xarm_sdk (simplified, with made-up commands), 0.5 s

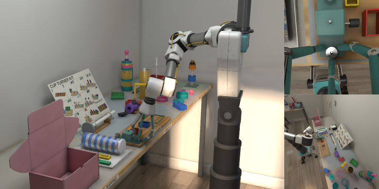R 452 -102 40, 26 -2 -97, -60 -79 -14, 30, tips 0 -21 199, 19 11 200, -19 11 199. Base. Camera -169 1740 869, 30 -91 -30, -95 -32 0
arm.set_servo_cartesian([452.1, -101.9, 39.8, -171.7, -12.5, -38.8])
arm.set_gripper_position(147)
arm.move_thumb(0.0, -21.4, 199.4)
arm.move_index(18.8, 10.6, 199.5)
arm.move_middle(-18.6, 10.8, 199.2)
base.move(0.0, 0.0, 0.0)

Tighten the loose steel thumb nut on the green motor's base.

arm.set_servo_cartesian([452.1, -102.3, 39.3, -170.5, -11.9, -43.9])
arm.set_gripper_position(33)
arm.move_thumb(0.0, -10.0, 196.8)
arm.move_index(5.1, 3.4, 195.8)
arm.move_middle(-7.0, 4.1, 196.0)
base.move(0.1, 0.1, 0.0)
